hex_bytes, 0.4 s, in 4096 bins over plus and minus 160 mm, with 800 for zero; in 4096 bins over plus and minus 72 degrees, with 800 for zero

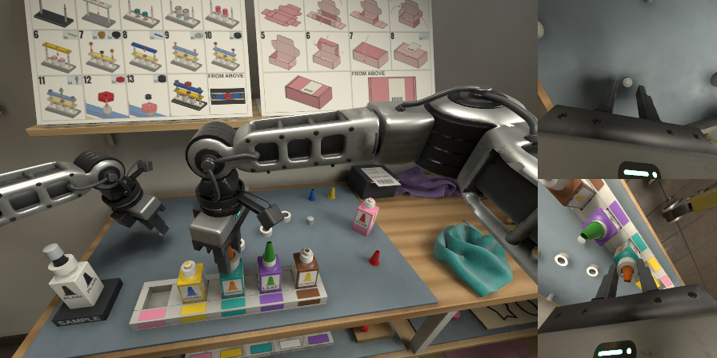R -70 326 261, 0 100 0, -29 0 -96, 33. L -283 393 407, 11 95 29, 93 0 -38, 33. Base. Camera 451, 0 53 85, 100 0 0

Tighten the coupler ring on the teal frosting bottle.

800801800806800C1BC00800800800800800800B25800800800
